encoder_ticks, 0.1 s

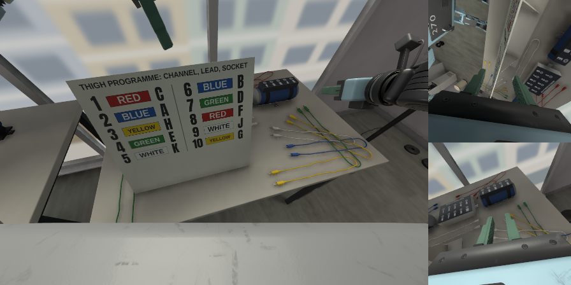R joints -8 111 31 124 50 -42 -111, 564 -354 1046, 81 6 -58, 8 -100 0, 25. L joints 134 21 -77 62 123 -109 -17, 533 101 1183, -27 -35 -90, 89 26 -37, 60. Torso joints 406. Base. Head 0 54. Camera 187 0 1301, 59 0 -81, 0 -100 0
1960,3316,2403,3464,2616,1569,791,25,3571,2290,1176,2753,3451,806,1859,60,406,0,0,2048,2047,2664

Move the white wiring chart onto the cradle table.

1960,3316,2403,3464,2616,1568,791,25,3543,2322,1181,2825,3446,834,1877,60,406,0,0,2048,2047,2663
